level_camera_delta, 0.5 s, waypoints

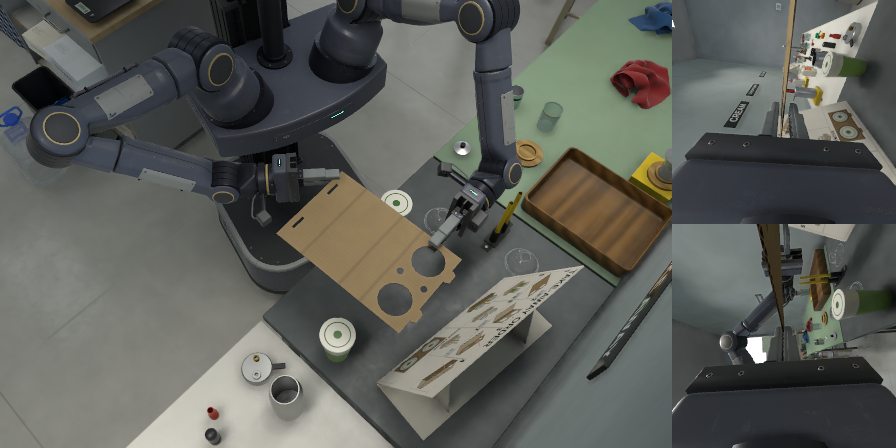R 3 999 680, 100 0 7, 0 100 0, 1. L 198 1005 529, -66 1 -75, -2 100 3, 14. Base. Camera 1911, 1 87 49, 100 -1 0

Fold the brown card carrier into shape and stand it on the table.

R500498500500500499499 L500496500496500497487 B500500500
